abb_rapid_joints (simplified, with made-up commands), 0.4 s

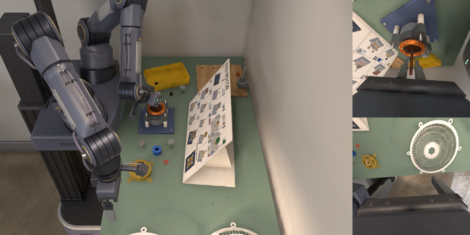R joints 21 1 -37 101 -11 62 -53, 231 -542 256, 0 0 -100, 0 -100 0, 110. L joints -50 61 13 106 -56 77 -16, 314 -20 128, 34 58 -74, -86 50 0, 17. Torso joints 581. Base. Camera 402 -1026 1086, 0 69 -73, 100 0 0
T_ROB_R: MoveAbsJ [20.7,1.1,-36.8,100.8,-11.4,61.7,-53.4], v10, fine, tool0;
T_ROB_R: g_MoveTo 110.0;
T_ROB_L: MoveAbsJ [-50.2,61.4,13.3,106.0,-55.9,76.9,-16.1], v10, fine, tool0;
T_ROB_L: g_MoveTo 17.3;
Set_torso [580.8];
Set_base [0.0,0.0,0.0];

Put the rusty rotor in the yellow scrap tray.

T_ROB_L: MoveAbsJ [-50.2,60.9,13.4,106.1,-55.7,77.3,-16.4], v10, fine, tool0;
T_ROB_L: g_MoveTo 0.0;
Set_base [0.0,-0.1,0.0];
